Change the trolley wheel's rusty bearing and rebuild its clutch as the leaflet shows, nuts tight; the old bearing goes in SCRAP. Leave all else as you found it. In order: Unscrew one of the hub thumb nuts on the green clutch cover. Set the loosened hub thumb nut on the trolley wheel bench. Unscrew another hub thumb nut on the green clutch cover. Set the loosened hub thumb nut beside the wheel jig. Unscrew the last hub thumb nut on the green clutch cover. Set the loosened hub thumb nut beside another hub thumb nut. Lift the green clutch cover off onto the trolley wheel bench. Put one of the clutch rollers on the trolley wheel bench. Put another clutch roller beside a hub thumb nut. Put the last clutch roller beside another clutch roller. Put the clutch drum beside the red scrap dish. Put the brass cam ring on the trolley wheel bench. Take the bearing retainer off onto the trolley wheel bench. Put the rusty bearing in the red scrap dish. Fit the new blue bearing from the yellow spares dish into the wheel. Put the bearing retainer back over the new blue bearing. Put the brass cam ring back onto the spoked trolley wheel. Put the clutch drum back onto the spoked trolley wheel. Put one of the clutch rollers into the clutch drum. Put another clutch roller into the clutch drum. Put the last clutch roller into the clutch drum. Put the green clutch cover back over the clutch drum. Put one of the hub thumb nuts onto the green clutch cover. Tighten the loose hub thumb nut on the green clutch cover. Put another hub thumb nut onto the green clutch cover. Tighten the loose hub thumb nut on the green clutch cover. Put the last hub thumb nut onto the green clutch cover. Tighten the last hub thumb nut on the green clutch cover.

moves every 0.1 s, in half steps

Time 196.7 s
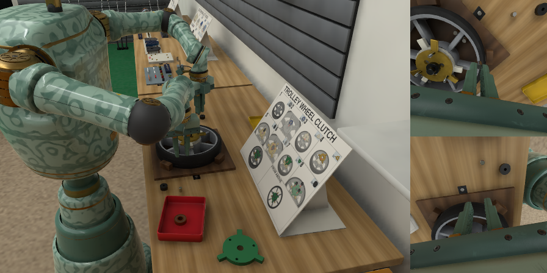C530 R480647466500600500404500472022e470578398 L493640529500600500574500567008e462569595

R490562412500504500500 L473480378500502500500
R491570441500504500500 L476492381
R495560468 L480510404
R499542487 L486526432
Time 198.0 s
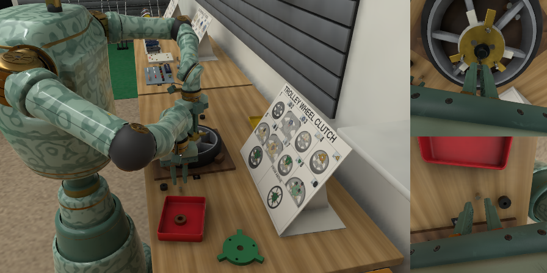C530 R479662455500600500403500474022e463587387 L488647503500600500575500566008e476573572

L497514503
L497514503
L497514501
L500514500
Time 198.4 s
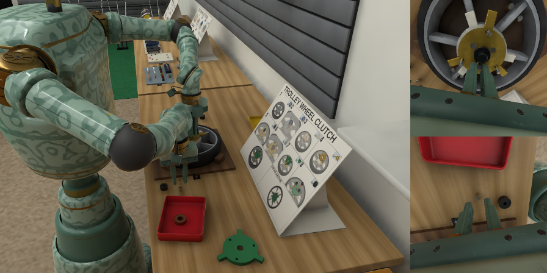C530 R479662455500600500403500474022e463587387 L488650503500600500575500566008e476575572

L500512500
hold
L498506499
hold
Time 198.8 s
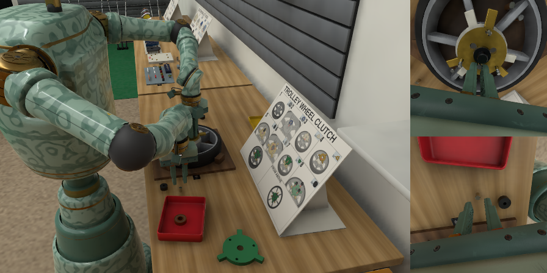C530 R479662455500600500403500474022e463587387 L488651503500600500575500566008e476576572

hold
L497504501500498500510
L497504501500498500508
L500502500
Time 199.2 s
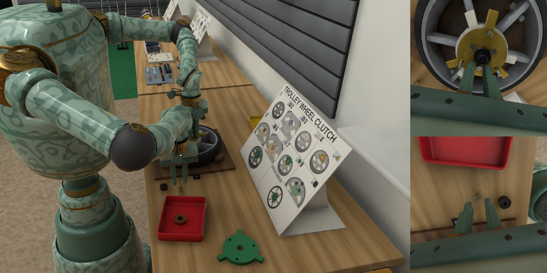C530 R479662455500600500403500474022e463587387 L488652503500600500575500567016e476576572

hold
hold
hold
R499512497
R499524497
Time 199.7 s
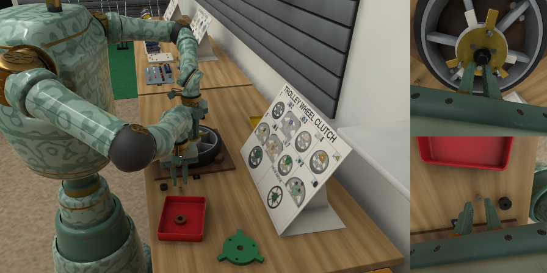C530 R479664455500600500403500475022e463587387 L488652503500600500575500567016e476576572

R499526497e500508506
R500518500
R500508500
hold
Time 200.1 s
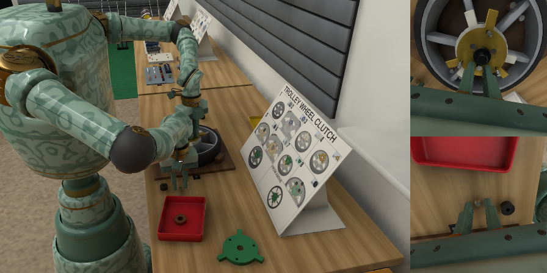C530 R479667455500600500403500474022e463589388 L488652503500600500575500567016e476576572

hold
hold
R500500500500500500478
hold
hold
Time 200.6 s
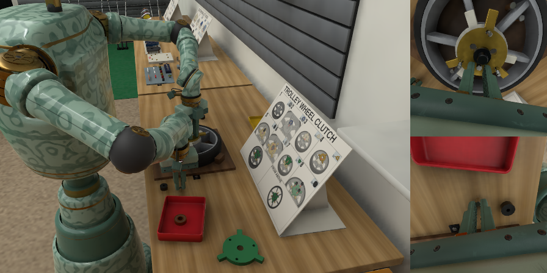C530 R479667454500600500403500474008e463589388 L488652503500600500575500567016e476576572

hold
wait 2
L498474499
R497498501 L499450504500506500500
R497490501 L499446525500536500500
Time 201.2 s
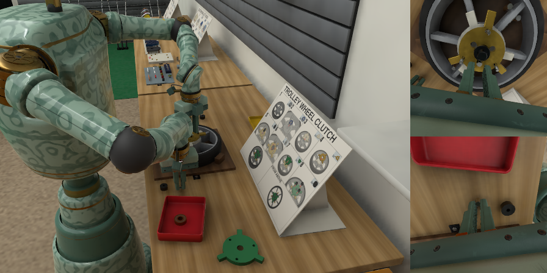C530 R479667455500600500403500474008e463589388 L488646504500600500576500565016e476572573

R499474502500502500500 L497458551502570501500
R502440507500512500500 L498478581502590501500
R502410518500522500500 L497494604500600500500
R506404550499526502500 L496508614500602500500
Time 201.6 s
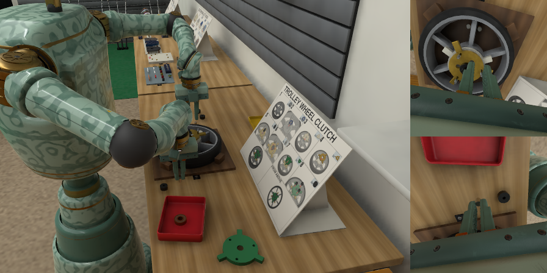C530 R479655456501600501401501483008e464583387 L488641520500600500600500510016e468571588

R508416583499530502500 L494516612502602501503
R511434608497530501500 L496528613502604501500
R513452619500528500500 L498534609502604501500
R513464625501528498500 L498540607501602498500
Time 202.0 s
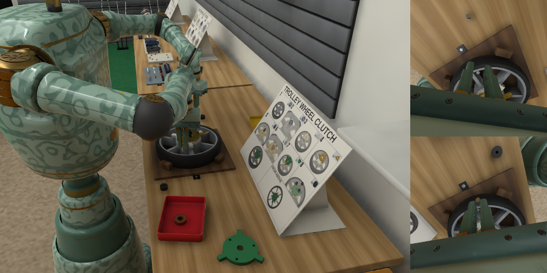C530 R482641477500600499400500504008e472579406 L487646544499600500578500438019e451575604

R511472625501528498500 L497546600501598498503
R512482627501528498500 L497558578501582498500
R513496624503526499500 L498564549501562498500
R511514601503522499500 L499556523501540498500
